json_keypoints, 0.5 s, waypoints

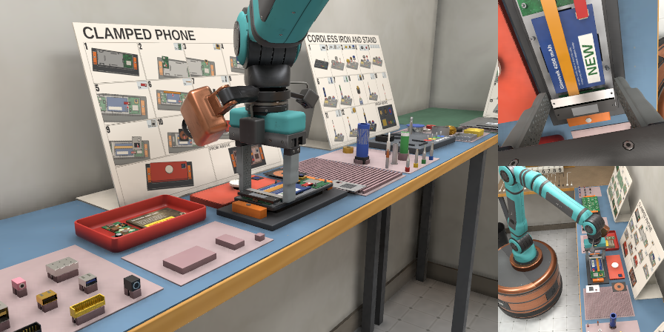R 490 -523 41, 1 -1 -100, -98 19 -1, 75. Camera 179 99 248, 47 -85 -24, -88 -48 -1
{"arm": {"points": [489.0, -521.5, 160.8, 536.4, -532.0, 41.2, 443.2, -513.6, 40.4]}}

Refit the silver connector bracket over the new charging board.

{"arm": {"points": [489.9, -520.8, 171.0, 536.0, -531.0, 50.9, 443.0, -511.7, 51.1]}}
